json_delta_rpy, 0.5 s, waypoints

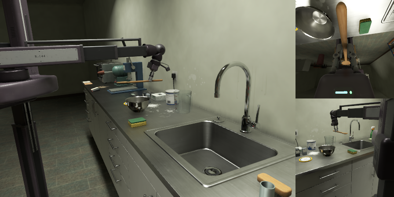R 558 532 1151, -28 -22 -93, 60 -80 0, 11. Camera 1045 -699 1345, -37 90 -23, 93 37 -5

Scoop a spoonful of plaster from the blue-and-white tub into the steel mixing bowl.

{"arm": {"position": {"x": -0.3, "y": 0.0, "z": 39.2}, "rotation": {"roll": 1.1, "pitch": -1.1, "yaw": 0.0}, "grip": 0.00}}
